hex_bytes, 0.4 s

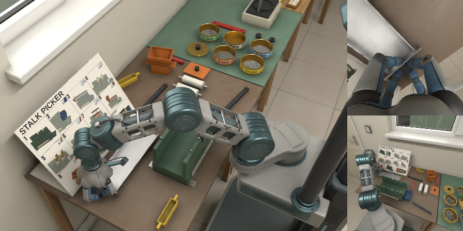R -246 1090 615, 0 100 0, -48 0 -88, 27, tips 0 -22 157, 16 0 156, 0 24 158, -17 0 156. Camera 1115, 0 75 66, 100 0 0

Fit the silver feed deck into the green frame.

8017F2726800800800EB6800800800800800800800800800800800800
